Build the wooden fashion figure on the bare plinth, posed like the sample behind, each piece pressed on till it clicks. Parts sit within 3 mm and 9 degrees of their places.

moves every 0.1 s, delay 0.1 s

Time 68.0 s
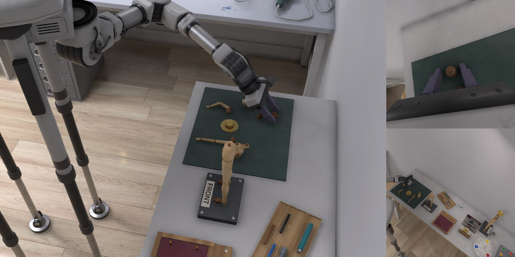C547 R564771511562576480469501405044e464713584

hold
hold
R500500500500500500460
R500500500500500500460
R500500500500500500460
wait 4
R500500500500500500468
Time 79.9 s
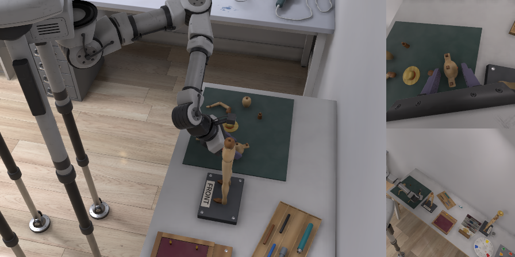C547 R530766470563576514521501402051e498692547

R503504501
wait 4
R500500500500500500460
R500500500500500500460
R500500500500500500460
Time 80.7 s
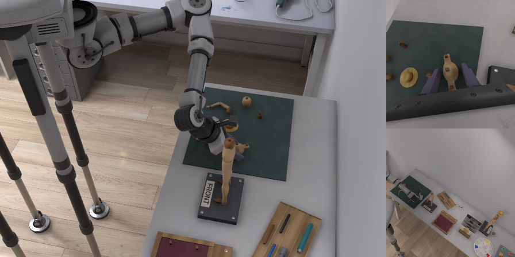C547 R531767470563576514521500402051e498692547

hold
R500500500500500500460
hold
hold
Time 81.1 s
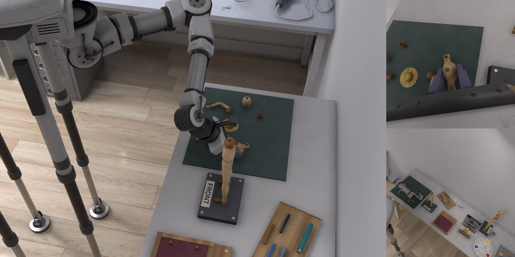C547 R531767470563576514521500402030e498692547

hold
R500495500
R500489499500501500500
R499478497500502501500
R498469495501505503500
R498463491503514506500
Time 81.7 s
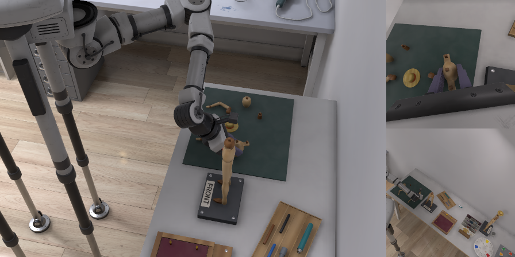C547 R530761469563577512518501402030e497687548

R496463487504523510500
R495465485504529512500
R495467484503531511500
R496468483502532510500e488484515
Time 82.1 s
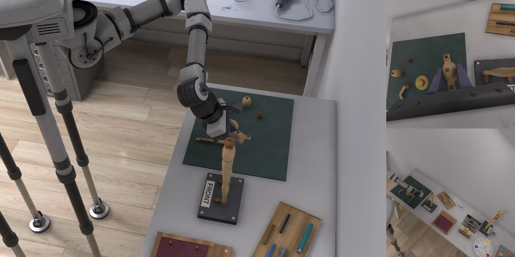C547 R529745464553585497484507401030e492677554

R495468483501532509500e489487514
R495468484499533507500
R495468484498533505500
R495468484497533504500
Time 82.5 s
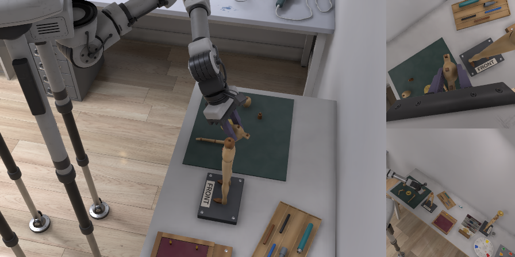C547 R527732457536590477441503419030e488674559

R494468483496533503500
R494467483495534501500
R494467483494534500500
R494467483492533499500
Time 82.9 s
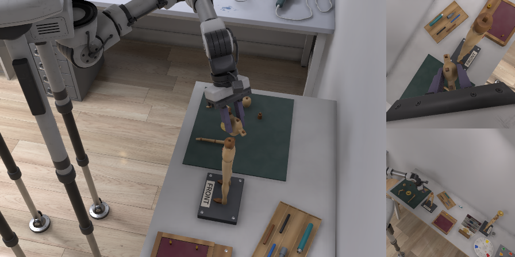C547 R524716449515589456408497462030e489679560

R493467483490532498500
R494467483489531497500
R494467483489529496500
R494469484490522496500
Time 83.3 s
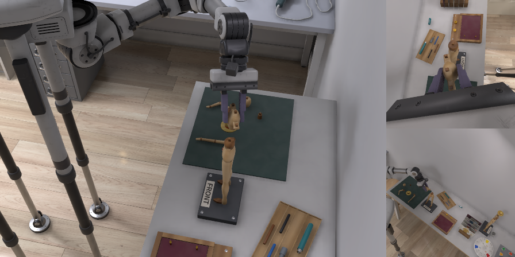C547 R522704443497582442400497501030e494687555

R495473485493515497500
R497483488496508499500
R498493491
R499501496499501500500
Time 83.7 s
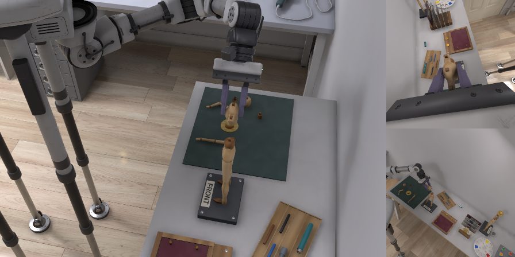C547 R520695437488577437402501520030e496687549

R500504498
R500504500
R500502500
hold
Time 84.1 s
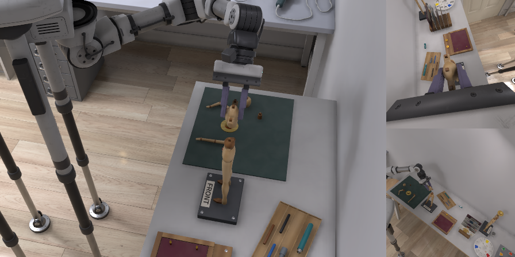C547 R520696436488576437402502521030e497688549

hold
R499501495
R498502490
R498503486
R498503486500499499500
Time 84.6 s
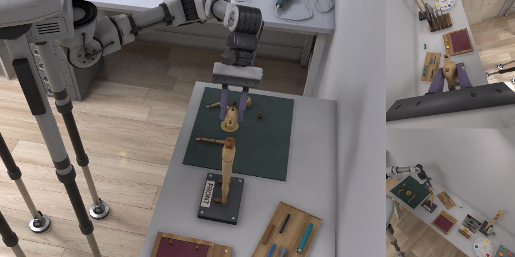C547 R520696434488576437402502521030e498688547

R498503487
R498503489
R499503493
R499503496
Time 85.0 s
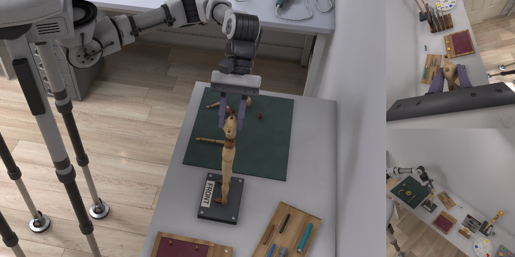C547 R519698428489577437402503520030e499687544

R499503498
R500504499
R500505500
R500505500
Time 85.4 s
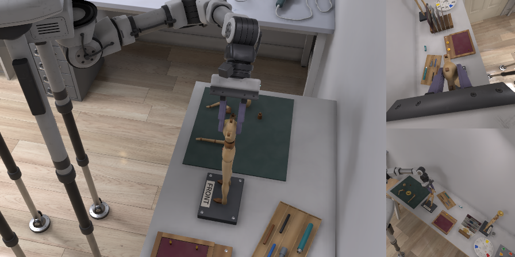C547 R519699428489577437402503520030e499688544

R500505500
R500506500
hold
hold
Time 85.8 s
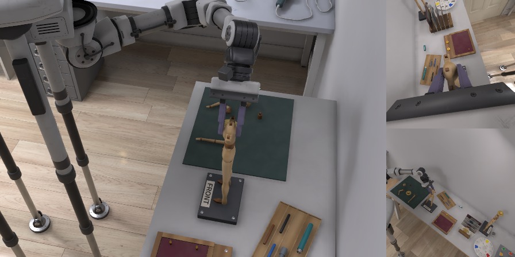C547 R519701428489576436402503520030e499689545

R501503500501500500500
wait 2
R500504500
R500506500
R500507500
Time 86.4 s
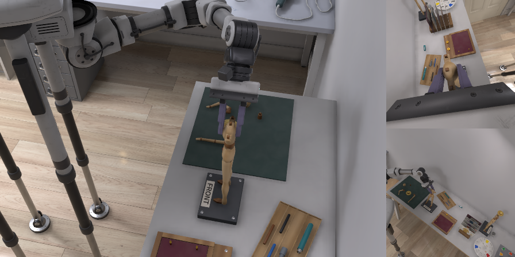C547 R519701428489576436402503520030e499689545

R501507500
R501508500
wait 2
R501504500
R501501500
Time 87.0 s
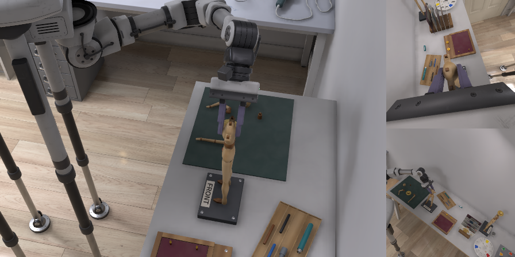C547 R519701428489576436402503520030e499689545

R501500500
R500498500
hold
hold
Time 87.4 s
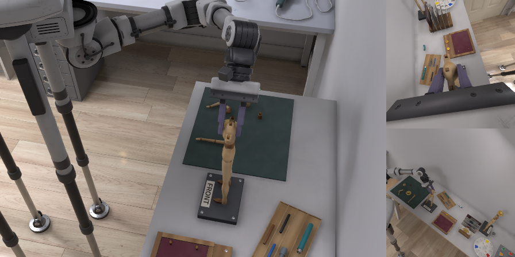C547 R519701428489577437402502520030e499689544

R500498500500500500510
hold
hold
hold
hold
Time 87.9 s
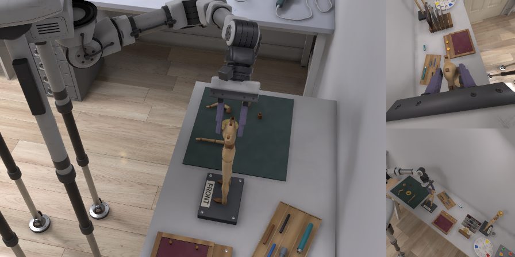C547 R519701428489577437402502520040e499688544

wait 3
R501498504
R502494508
R503485515
R504479523501502500500
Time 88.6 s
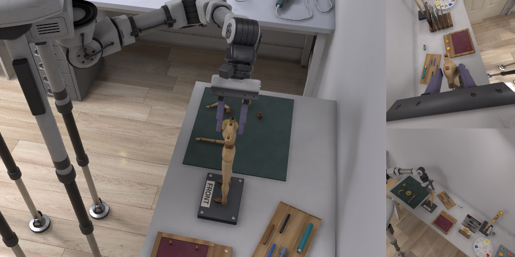C547 R519699430489577437402502520040e498688546

R508484534503509498500
R512496542505516497500
R514512543506522496500
R512525539506526496500
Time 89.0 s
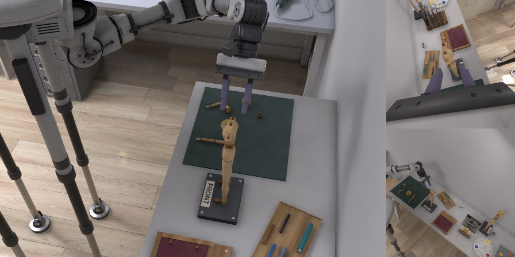C547 R523694445482580443406504535040e496688550

R510534534506528497500
R509538531506529498500
R508540529505529499500e502503496
R507542527504528500500e500489499
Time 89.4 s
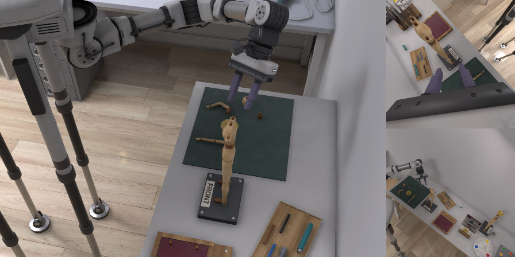C547 R527708459465585461428503569040e497693548

R506541526503528501500e499482499
R504542524502529502500e501483494
R503543523501528503500e502486492
R501543522500528504500e504489488
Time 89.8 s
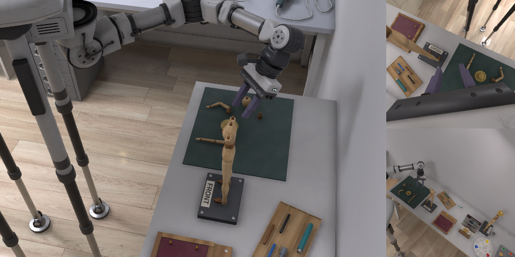C547 R529726470451585481462498593040e498687547

R499543521499528505500e505490485
R497543519499527506500e507494481
R495542517499524507500e506498482
R492540514498520506500e505504487
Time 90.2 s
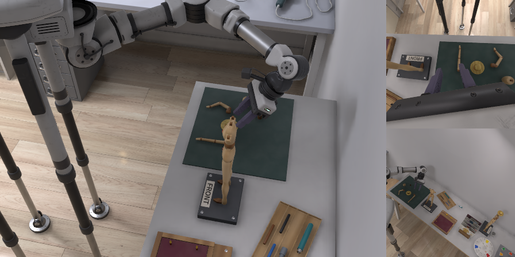C547 R528744479441580502501498600040e500684540

R490533510499512504500e503509495
R490525506500506502500e501511501
R492517503e499507504
R494511502
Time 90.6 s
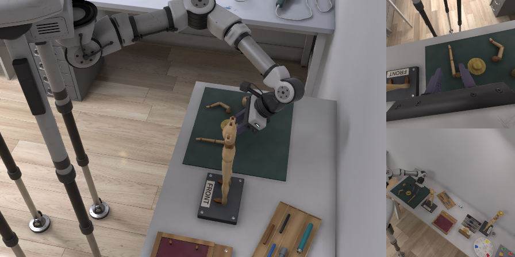C547 R524758483437577511517499599040e501688539

hold
R499502500
hold
hold
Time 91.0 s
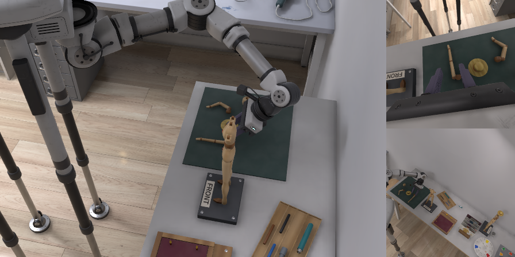C547 R523759483437577511517499599040e501688540

hold
R494508501500500500489
R489517502
R486523503
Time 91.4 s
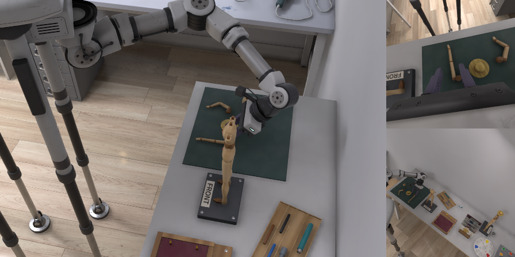C547 R520763483437577511517499599030e500690541

R487523503
R488519502
R491514501
R495508501
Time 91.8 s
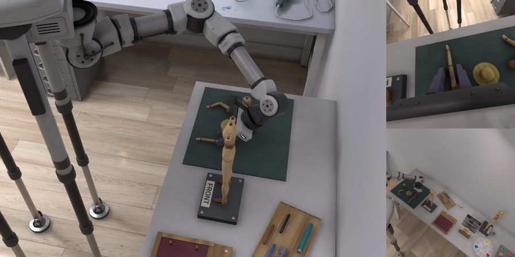C547 R515771484437577511517499599029e500694543

R498504501
hold
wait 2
R500500499500499500471
hold
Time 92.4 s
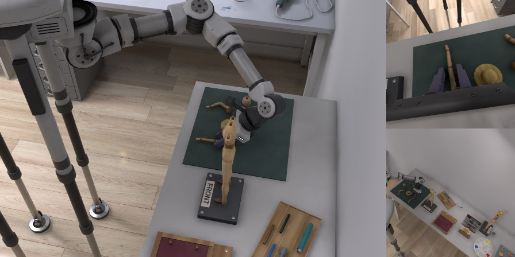C547 R515772485437577511517499599029e499694544

R500500500
hold
hold
hold
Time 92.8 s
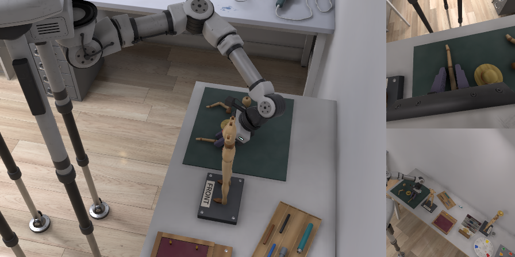C547 R515772484437577511516499599010e499694544

hold
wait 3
R500495500
R499489500
R497479497499500499500
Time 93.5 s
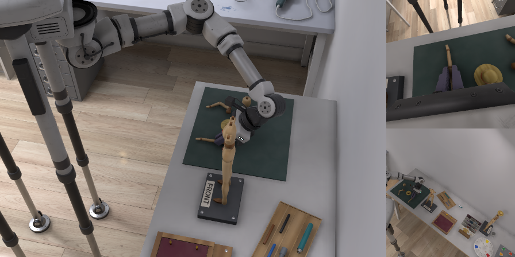C547 R515770484437577511516499599009e499693544

R494472493498501497500e496479506
R489467485494501492500e491472514
R485466477490501486500
R484467473486501481500
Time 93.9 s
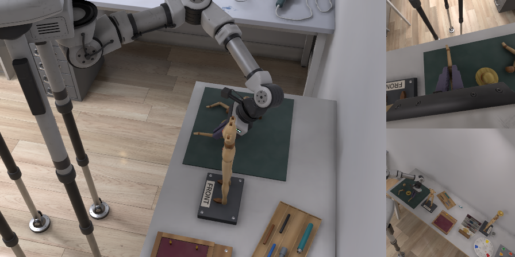C547 R511757478447585505518505598009e496683549

R486468471485501478500
R489468469485502477500
R491468468486502477500
R492468468487502476500
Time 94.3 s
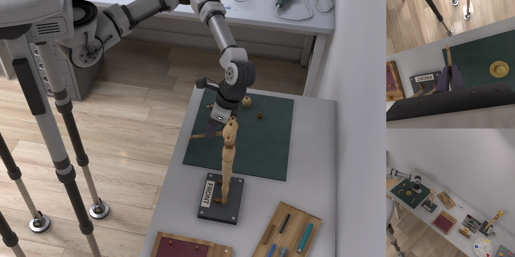C547 R506745467474596489524517596009e489672557

R494467468487502476500e489482507
R496466467488503475500e494490503
R498465467489503475500e500498499
R500464466490502474500e504497492
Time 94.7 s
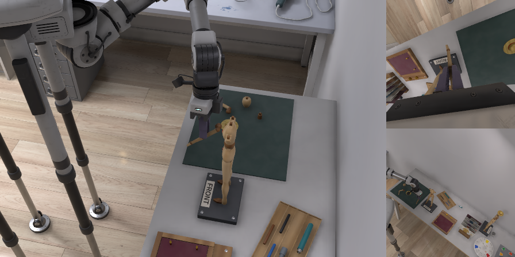C547 R504730453508596473535523591009e486667558

R501464466490502474500e507498488
R502464466491502474500e509496483
R504464466492502474500e512498477
R507465467493501475500e514499472
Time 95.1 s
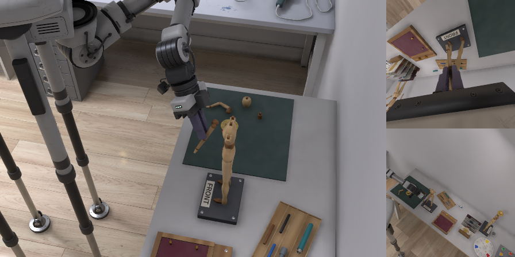C547 R505715439541582460546519587009e490665550

R508466468494500478500e515501469
R507472471495500484500e514504470
R506480476497500490500e510502475
R505491483499500495500e506499482
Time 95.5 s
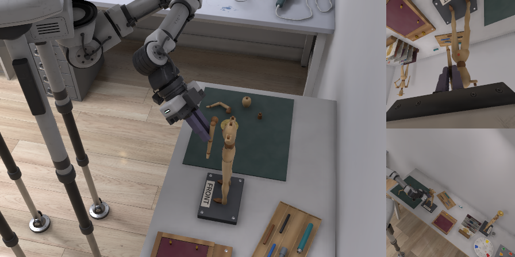C547 R508702426561564454551512585009e496666538

R504500489
R502505495
R501506499
R500504500
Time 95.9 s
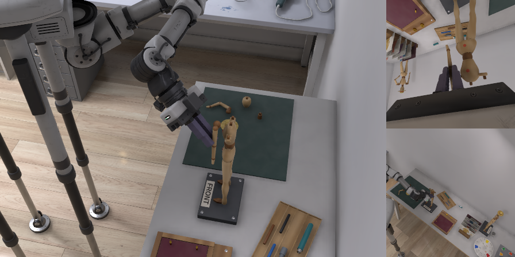C547 R509702422563562454551511585009e497666535

hold
hold
hold
R504501498
